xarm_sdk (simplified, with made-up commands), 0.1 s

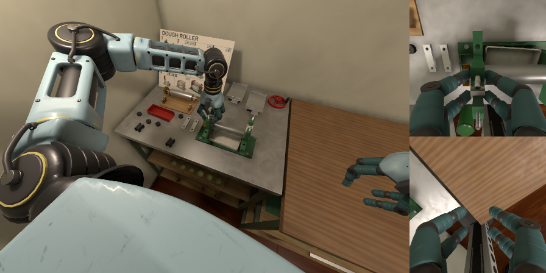R 371 -265 214, 0 0 -100, -51 -86 0, 32, tips 19 -24 131, 19 24 131, -19 24 131, -19 -25 131. L 470 198 126, -1 1 -100, 10 -100 -1, 17, tips 19 16 130, 19 -17 131, -19 -16 131, -19 17 131. Base. Head 29 56. Camera 116 33 558, 49 27 -83, 48 -88 0
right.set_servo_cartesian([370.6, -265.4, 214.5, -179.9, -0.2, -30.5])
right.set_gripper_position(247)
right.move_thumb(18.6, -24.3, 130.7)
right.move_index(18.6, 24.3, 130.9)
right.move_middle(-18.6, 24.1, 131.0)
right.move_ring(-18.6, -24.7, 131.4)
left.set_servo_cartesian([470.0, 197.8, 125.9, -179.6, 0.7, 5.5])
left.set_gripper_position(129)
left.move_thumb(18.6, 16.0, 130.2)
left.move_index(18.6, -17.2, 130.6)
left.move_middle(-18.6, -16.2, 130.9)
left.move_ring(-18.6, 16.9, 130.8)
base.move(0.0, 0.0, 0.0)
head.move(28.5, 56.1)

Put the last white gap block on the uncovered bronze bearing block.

right.set_servo_cartesian([370.6, -265.2, 214.5, -180.0, -0.2, -30.5])
right.set_gripper_position(244)
right.move_thumb(18.6, -24.9, 130.6)
right.move_index(18.6, 24.1, 130.9)
right.move_middle(-18.6, 24.7, 130.5)
right.move_ring(-18.6, -25.3, 130.6)
left.set_servo_cartesian([470.0, 197.9, 125.4, -179.7, 0.6, 5.5])
left.set_gripper_position(121)
left.move_thumb(18.6, 16.6, 130.2)
left.move_index(18.6, -18.8, 130.6)
left.move_middle(-18.6, -17.8, 131.0)
left.move_ring(-18.6, 17.5, 130.8)
